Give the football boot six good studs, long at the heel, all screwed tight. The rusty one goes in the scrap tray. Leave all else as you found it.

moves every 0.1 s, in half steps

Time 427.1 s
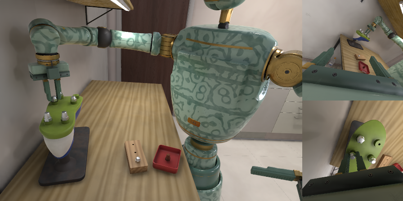C524 R415570395500600500576500565017e442520461 L552573308407515533524459588110e659556337

R502500500500562500500
R502500500500582500494
R502500500500590500500
R500500502500588500500
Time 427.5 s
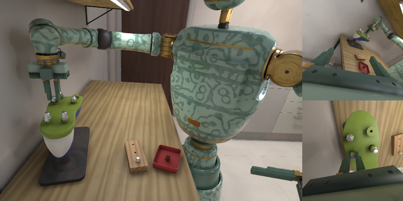C524 R415570395500600500599500511017e442521461 L552573308407515533524459588110e658556337

R500500502498574500500
R500500502498558500500
R500500500500532500500
R500500500500512500500
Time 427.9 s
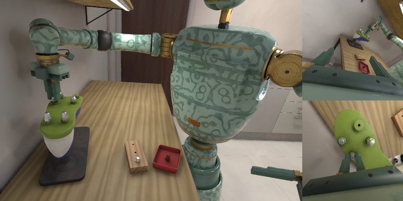C524 R415570395500600500597500477017e442523461 L552573308407515533524459588110e659556337

hold
hold
R500500500500480500510
R500498500500456500509
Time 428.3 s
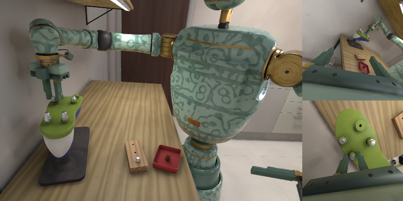C524 R415570395500600500598500481027e442523461 L552573308407515533524459588110e658556337

R500498500500436500500
R502498502500422500500
R502498502500416500500
R500498500500416500500
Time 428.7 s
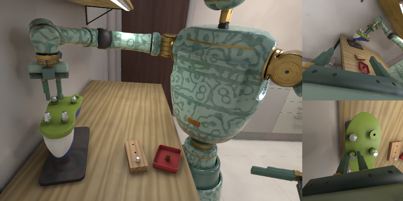C524 R416570395500600500591500542026e442521461 L552573308407515533524459588110e658556337

R500500500500428500500
R500498500500446502494
R500498502500488500500
R502500502500530500494
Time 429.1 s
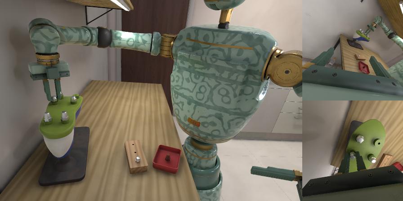C524 R415570395500600500578500563017e442520461 L552573308407515533524459588110e659556337

R502500500500562500500
R502500500500578500494
R502500500500586500500
R502500500498586500500
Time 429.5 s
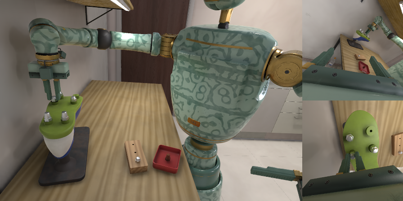C524 R415570395500600500599500511017e442521461 L552573308407515533524459588110e658556337

R502500502498572500500
R500500502500552498510
R500500500500512498509
R500500500500470500500
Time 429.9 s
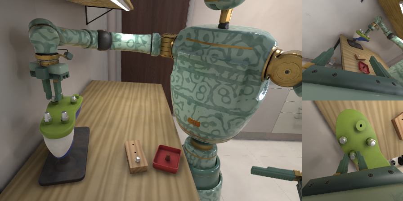C524 R415570395501600500599500486026e442523461 L552573308407515533524459588110e659556337

R502500500500436500500
R502498500500418500500
R500498502500412500500
R500498502500412500500
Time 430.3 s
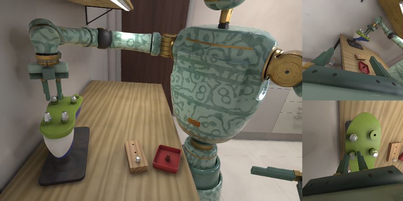C524 R416570395500600500590499544026e442521461 L552573308407515533524459588110e659556337

R500498500500426500500
R500498500500446500494
R500500500500488500500
R500500502500530500494
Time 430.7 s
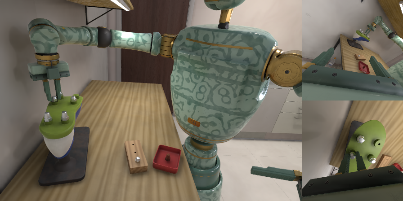C524 R415570395501600500576499565018e442519461 L552573308407515533524459588110e659556337

R500500502498564500500
R502500502498582500494
R502500502500588500500
R502500502500586500500
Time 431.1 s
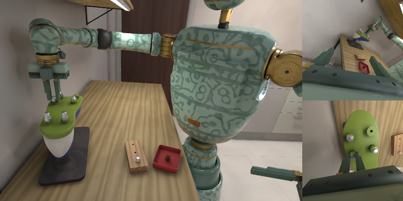C524 R415570395500600500599500512017e442521461 L552573308407515533524459588110e659556337

R502500502500574500500
R500500502500554500510
R500500502500514500509
R500498500500470500500
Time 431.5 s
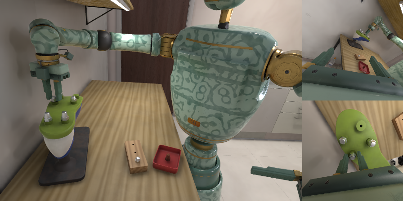C524 R415570395500600500599500486026e442523461 L552573308407515533524459588110e658556337

R500498500500436500500
R502498500500418500500
R502498500500412500500
R500498500500414500500
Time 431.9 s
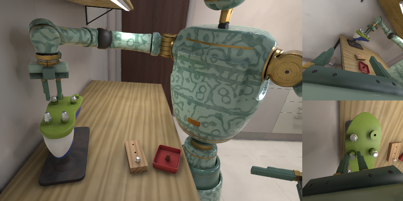C524 R416570395500600500590500544026e442521461 L552573308407515533524459588110e658556337

R500500500500426500500
R500500502500446500494
R502500502500488500500
R500498502500530500494
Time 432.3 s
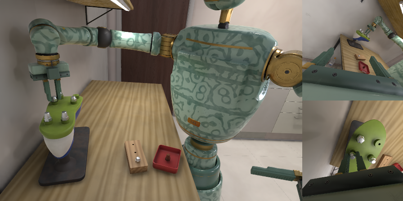C524 R415570395500600500576500565017e442520462 L552573308407515533524459588110e659556337

R500498502500562500500
R500498502500582500494
R500498502500588500500
R500498502500588500500
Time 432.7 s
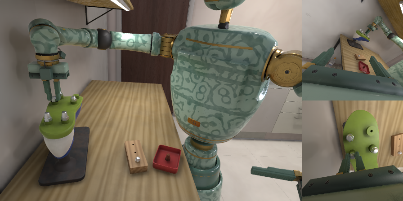C524 R415570395500600500599500512017e442521461 L552573308407515533524459588110e659556337

R500498502500576500500
R500498502500554500510
R500498502500512500509
R502498502500470500500
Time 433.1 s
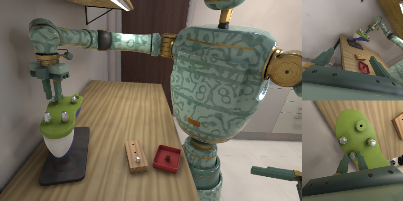C524 R415570395500600500599500483026e442523461 L552573308407515533524459588110e658556337

R502500500500436500500
R502500500500418500500
R500498500500412500500
R500498500500414502500
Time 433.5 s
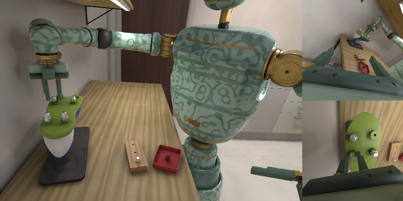C524 R415570395500600500590500544026e442521461 L552573308407515533524459588110e658556337

R500500500500424500500
R500498502500446500494
R502498502500488500500
R500500502500530500494
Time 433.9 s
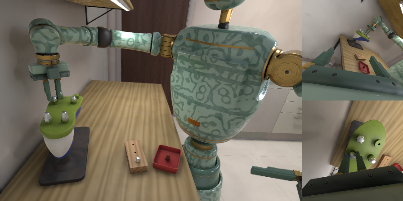C524 R415570395500600500576500565017e442519462 L552573308407515533524459588110e659556337

R500500500500562500500
R502500502500582500494
R502500502500588500500
R502500502500588500500
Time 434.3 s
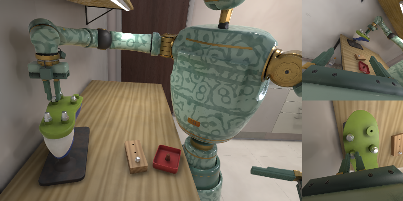C524 R415570395500600500598500520017e442521461 L552573308407515533524459588110e659556337

R500500502500574500500
R500500502500558500500
R500500502498532500500
R500500502498512500500
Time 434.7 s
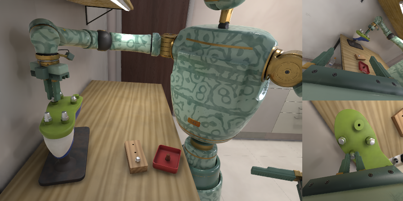C524 R415570395500600500597500477017e442523461 L552573308407515533524459588110e659556337

R500500502500502500500
hold
hold
R500500502500478500510
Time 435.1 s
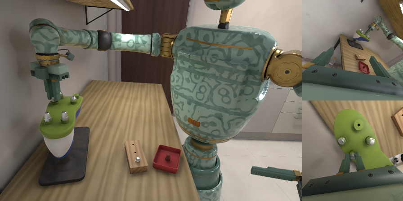C524 R415570395500600500598500478017e442523461 L552573308407515533524459588110e659556337

R500500502500456500509
R500500502500436500500
R502498500502420500500
R502498500502414500500
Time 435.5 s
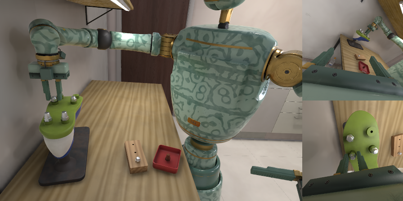C524 R416570395500600500596500528026e442521461 L552573308407515533524459588110e658556337

R500498500500414500500
R500500500500426500500
R500498500500446500494
R502498500500488500500
